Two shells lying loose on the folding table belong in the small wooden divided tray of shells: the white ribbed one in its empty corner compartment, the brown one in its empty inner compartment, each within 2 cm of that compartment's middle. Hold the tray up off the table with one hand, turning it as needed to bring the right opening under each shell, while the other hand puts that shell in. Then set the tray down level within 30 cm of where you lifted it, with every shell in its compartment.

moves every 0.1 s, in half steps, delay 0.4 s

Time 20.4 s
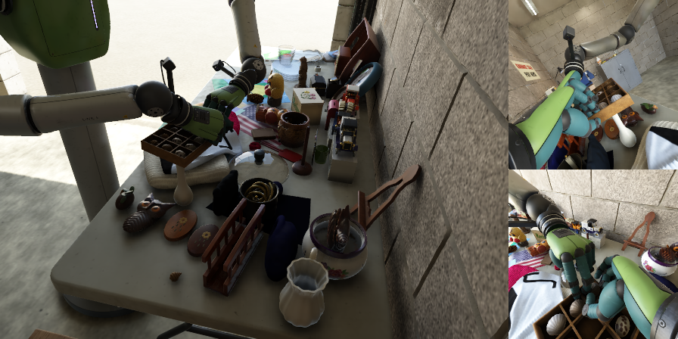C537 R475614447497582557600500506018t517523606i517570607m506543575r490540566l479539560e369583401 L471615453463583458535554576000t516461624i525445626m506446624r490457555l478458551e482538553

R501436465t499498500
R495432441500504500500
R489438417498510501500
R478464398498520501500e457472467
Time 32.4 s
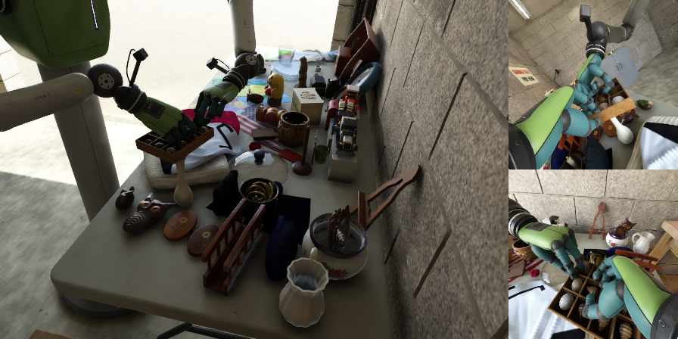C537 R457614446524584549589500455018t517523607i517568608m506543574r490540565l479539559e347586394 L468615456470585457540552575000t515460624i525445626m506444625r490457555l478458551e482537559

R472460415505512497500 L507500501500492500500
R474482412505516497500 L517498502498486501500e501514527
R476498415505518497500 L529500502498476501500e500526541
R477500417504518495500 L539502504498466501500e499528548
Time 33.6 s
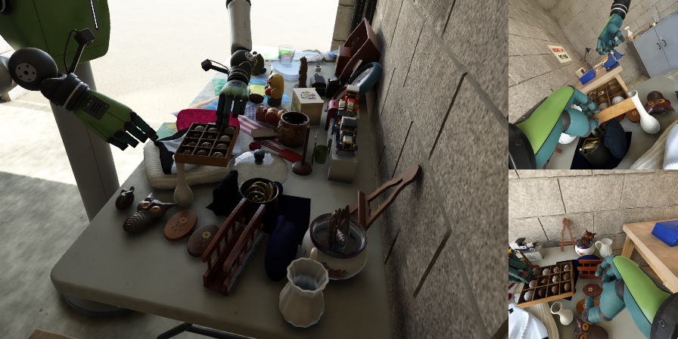C537 R445594409538579548579499438029t516516607i516577608m506543575r490540566l479539559e323570385 L482615456489585448506553585000t514460624i525446626m506444625r490457555l478458551e481548575

L562500500497448499500
L561500498497446499500
L561500498497448499500e478560460
L562498496497446499500e484548450
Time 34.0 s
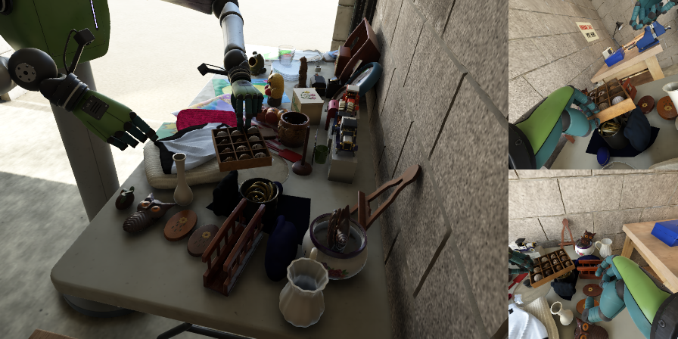C537 R445594409538579548579499438029t516516607i516577608m506543575r490540566l479539559e323570385 L497615457511585448470552580000t514461624i525446626m506444625r490457555l478458551e474570584

L562498496498446496500
L561502494498448496500
L561516494499448498500
L560532492499450498500
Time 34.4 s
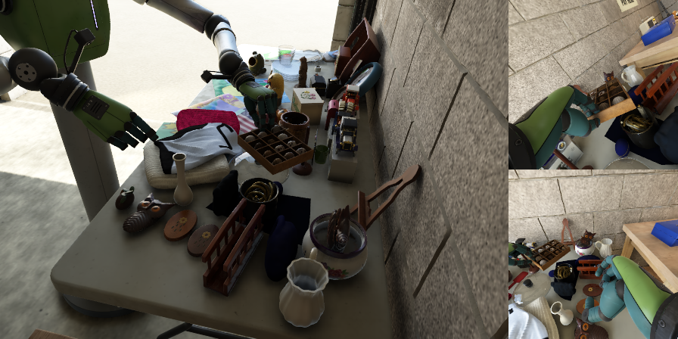C537 R445594409538579548579499438029t516516607i516577608m506543575r490540566l479539559e323570385 L512616458529585456442552562000t514461624i524446626m506444625r490457555l478458551e468586579

L545558494499460498500e479526429
L529580495498472496500e476526445
L513588495498486496500e475526463
L502588495e477524474
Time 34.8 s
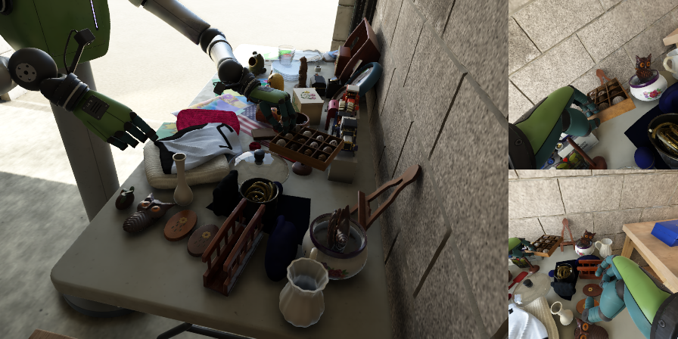C537 R445594409538579548579499438029t516516607i516577608m506543575r490540566l479539559e323570385 L524617458542585468424552538000t514461624i524446626m506444625r490457555l478458551e465594565

L499576498
L499560498
L497544499
L497528499
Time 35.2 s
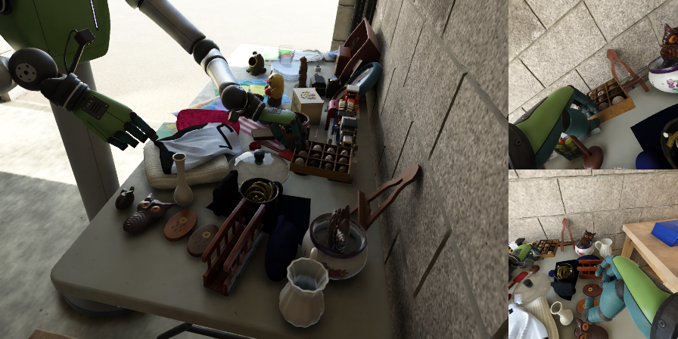C537 R445594409538579548579499438029t516516607i516577608m506543575r490540566l479539559e323570385 L534633458549585480416552516000t514461624i524446626m506445624r490457555l478458551e460600553

L499514498
hold
hold
L500498500501500497500
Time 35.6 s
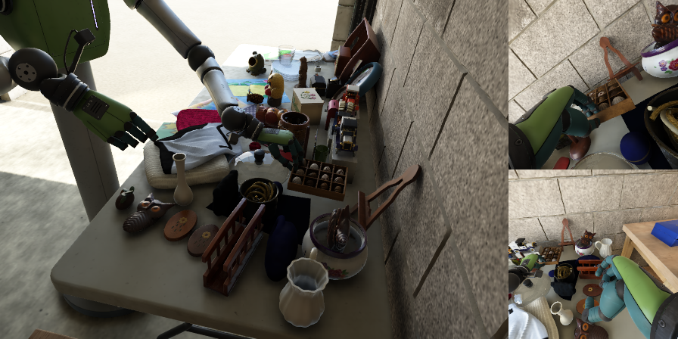C537 R445594409538579548579499438029t516516607i516577608m506543575r490540566l479539559e323570385 L534647458549585480416552516001t514461624i524446626m506444624r490457555l478458551e456604550

hold
Lt505485495m500509496
hold
L498512501497498499500
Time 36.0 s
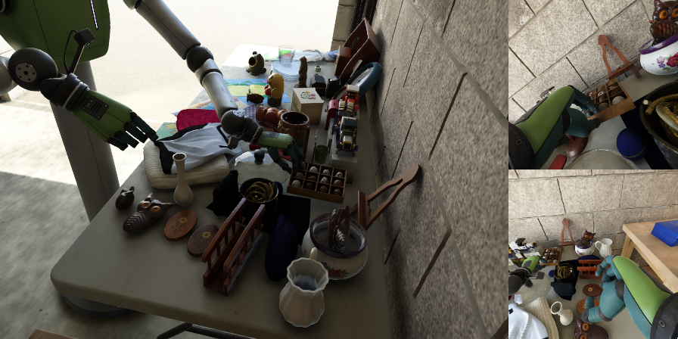C537 R445594409538579548579499438029t516516607i516577608m506543575r490540566l479539559e323570385 L534649458549585480417553516000t514461624i524446626m506445624r490457555l478458551e455604549

L498528501496496500500
L496538502494494501500
L498534501494494501500
L498520501
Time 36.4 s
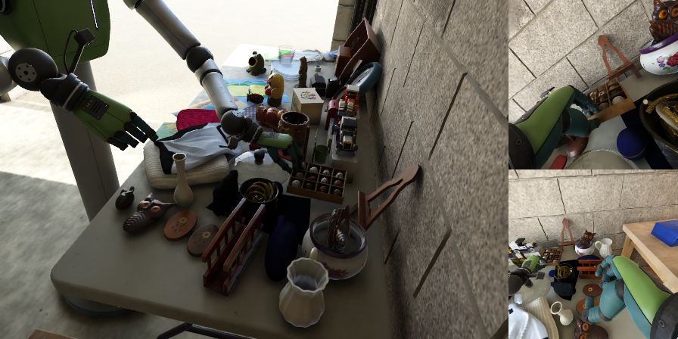C537 R445594409538579548579499438029t516516607i516577608m506543575r490540566l479539559e323570385 L534649458550584481417553517001t515461624i525446626m506445625r490457555l478458551e455604549

hold
hold
hold
hold
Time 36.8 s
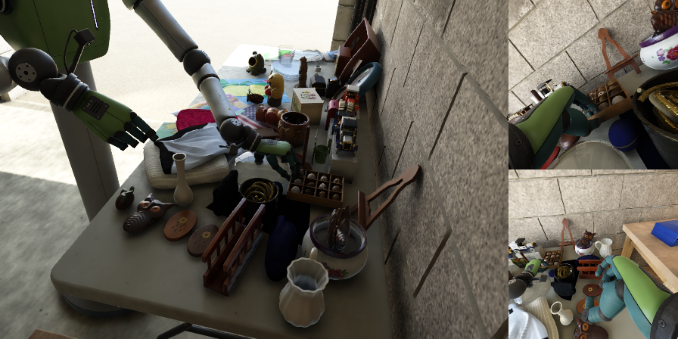C537 R445594409538579548579499438029t516516607i516577608m506543575r490540566l479539559e323570385 L533657458550584480416552512001t515461624i525446626m506445625r490457555l478458551e453606546

hold
L500500500499500503500
L502504499502500508500
L502506499503500514500
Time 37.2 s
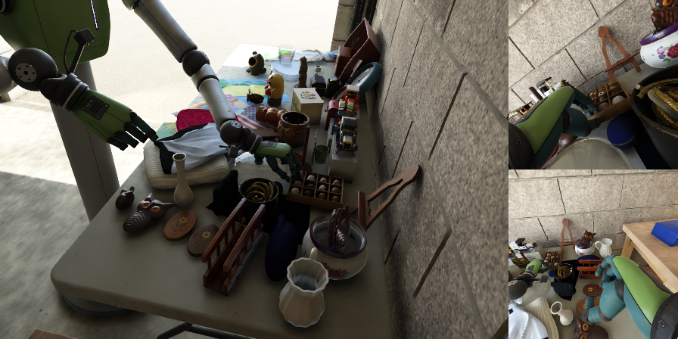C537 R445594409538579548579499438029t516516607i516577608m506543575r490540566l479539559e323570385 L533658458550584480416552511001t515461624i525446626m506445625r490457555l478458551e452606546

L502506499503500519500e515486494
L504506500504500520500
L504506500505500522500
L502506499504500516500
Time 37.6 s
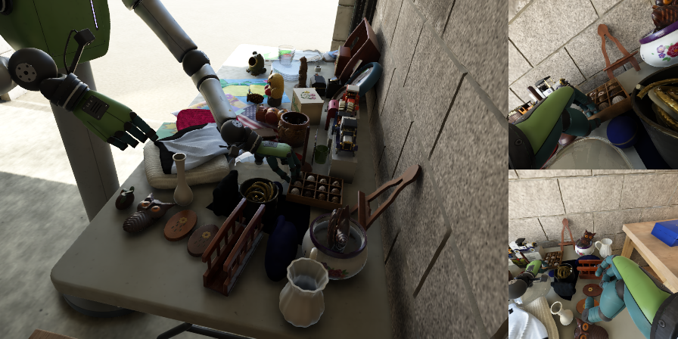C537 R445594409538579548579499438029t516516607i516577608m506543575r490540566l479539559e323570385 L533658458548585480415551511001t515461624i525446626m506445625r490457555l478458551e453606545

L500506500501500506500
L500508500
L500510500
L500498500
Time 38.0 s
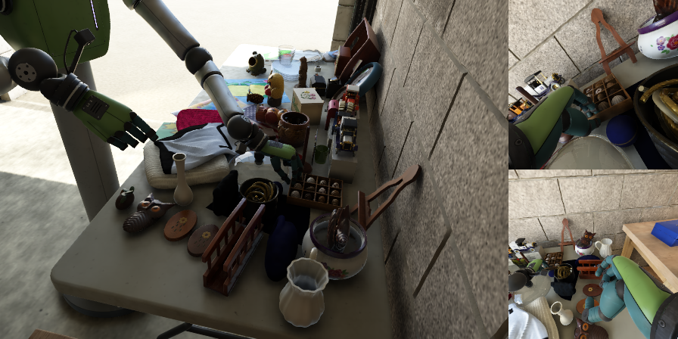C537 R445594409538579548579499438029t516516607i516577608m506543575r490540566l479539559e323570385 L533660458535592483408537513000t515461624i524447626m506445625r490457555l478458551e455603544

hold
hold
hold
hold
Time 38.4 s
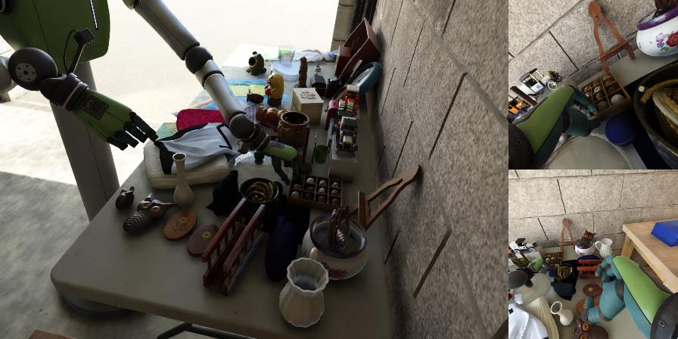C537 R445594409538579548579499438029t516516607i516577608m506543575r490540566l479539559e323570385 L533661458530594484406533513000t515461624i524447626m506446624r490457555l478458551e456602543

hold
Lt502492497i499505498m500504498
Lt500501500i500501500m500501500
Li500499500m500499500
Lt500501500i500498500m500498500
L499502503t500501500i500497500m500497500
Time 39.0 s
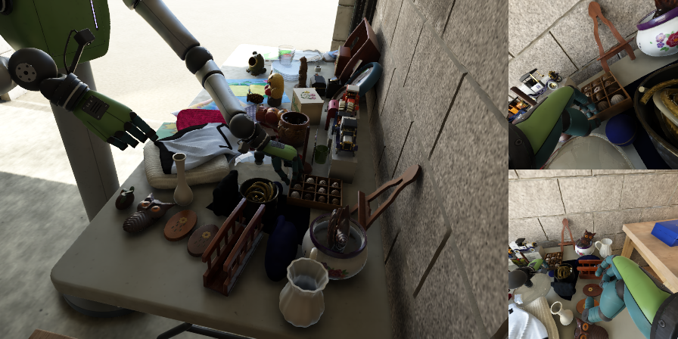C537 R445594409538579548579499438029t516516607i516577608m506543575r490540566l479539559e323570385 L533661458530594484406532513000t515461624i524447626m506446624r490457555l478458551e456602543

Lt500502500i500497500m500497500
L500500500t500505500i500492500m500495500r500501504l500502503
Lt500504500m500495501l500501503
Li499493500r500502507l501502506
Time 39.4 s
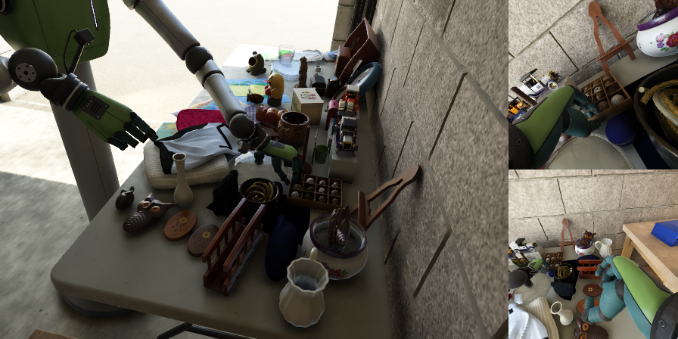C537 R445594409538579548579499438029t516516607i516577608m506543575r490540566l479539559e323570385 L533660458530594484406532513003t515463625i525446626m506444625r490457555l478458551e456602543

Li499495500m500499501r500501504l500501503
L500492500m500501500l500500503
L500476500r500500502l500500502
L500458500t500506500i500495500m500495500
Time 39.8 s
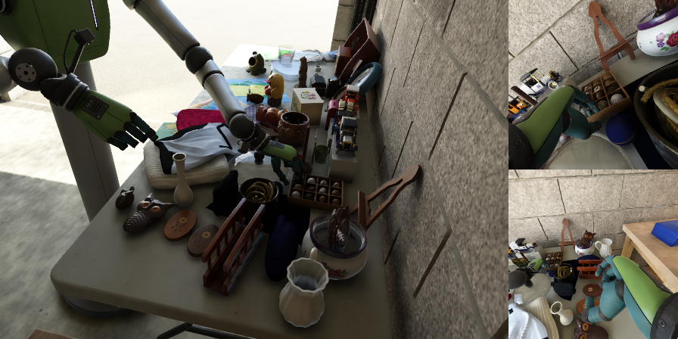C537 R445594409538579548579499438029t516516607i516577608m506543575r490540566l479539559e323570385 L533661458530594484406532513010t515466625i524441625m506440625r490458557l478459552e456602543

L500444500t500511500i500492500m500489500r500500502
L494426501t500515500i500488500m500484500r500500502l501500501
L479406503499500494500e517488534
L449402507499500485500e509498545
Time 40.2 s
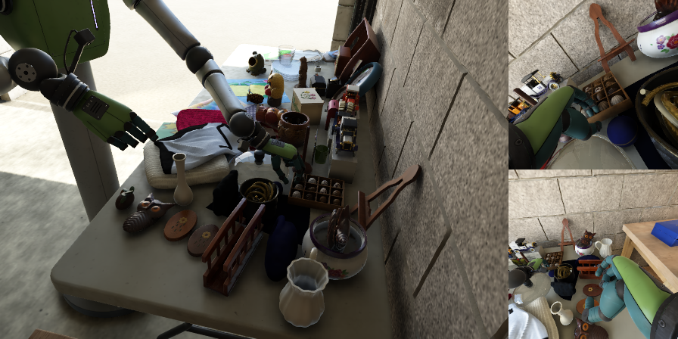C537 R445594409538579548579499438029t516516607i516577608m506543575r490540566l479539559e323570385 L533658458530594484406532513016t515468625i523435625m506438626r490459563l478460557e456602544

L414418511499500478500l500501501e493514550
L398434513497500474500
L396442514496500472500
L415456512496500477500r500500501
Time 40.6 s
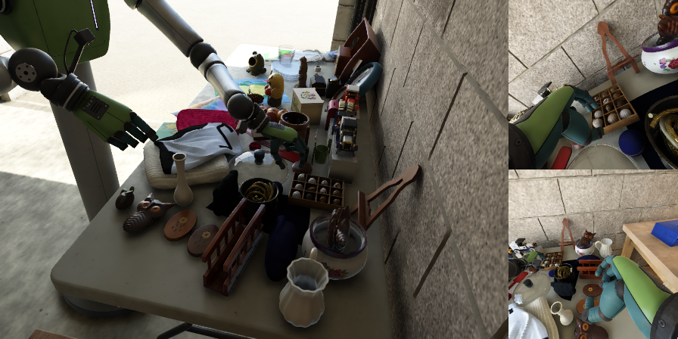C537 R445594409538579548579499438029t516516607i516577608m506543575r490540566l479539559e323570385 L531642458532593483407534513042t515481625i523424625m506424626r490459565l479460559e459600550

L442470507498500483500
L465484503500500491500
hold
hold
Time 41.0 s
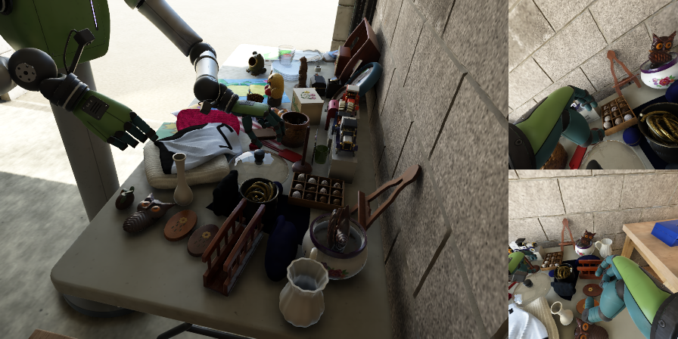C537 R445594409538579548579499438029t516516607i516577608m506543575r490540566l479539559e323570385 L514627461547586482414549512046t515484625i523422625m506422626r490459565l479461559e456604559

hold
hold
L500500500
hold
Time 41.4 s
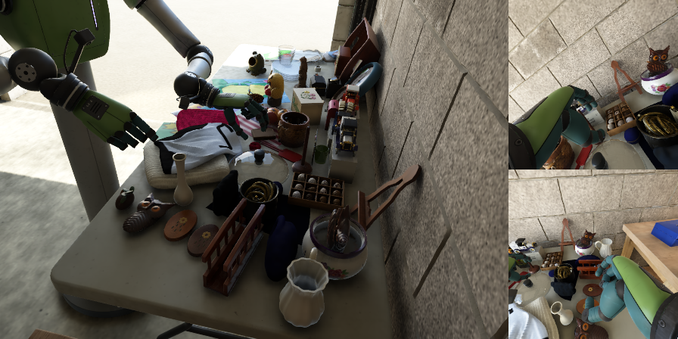C537 R445594409538579548579499438029t516516607i516577608m506543575r490540566l479539559e323570385 L503621462556581481420558511046t515484625i523422625m506422626r490459566l479461560e454607561

hold
hold
hold
hold
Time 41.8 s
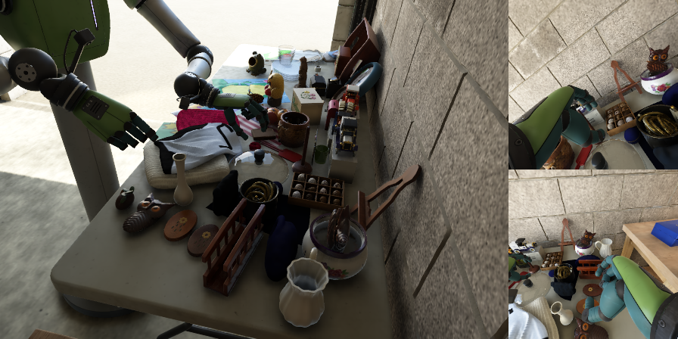C537 R445594409538579548579499438029t516516607i516577608m506543575r490540566l479539559e323570385 L504621462556581481419558511046t515484625i523422625m506422626r490459566l479461560e454607561

hold
hold
hold
hold
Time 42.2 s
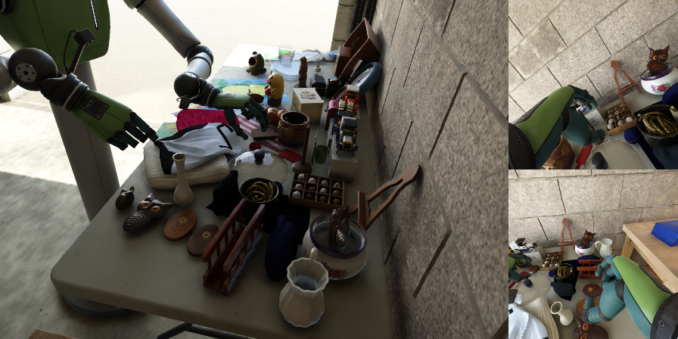C537 R445594409538579548579499438029t516516607i516577608m506543575r490540566l479539559e323570385 L504621462556581481419558511046t515484625i523422625m506422626r490459566l479461560e454607561

done
